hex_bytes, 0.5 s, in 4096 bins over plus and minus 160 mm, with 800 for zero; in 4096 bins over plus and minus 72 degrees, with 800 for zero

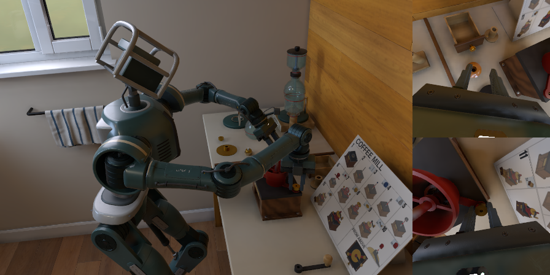R 265 816 1046, 0 100 0, 98 0 -22, 26. L 248 821 1310, 54 77 -33, -52 -1 -86, 40. Base. Camera 933, -3 50 87, 100 6 0

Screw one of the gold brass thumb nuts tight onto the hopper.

8018048027FD802BE1DBE800800800800800800A22800800800
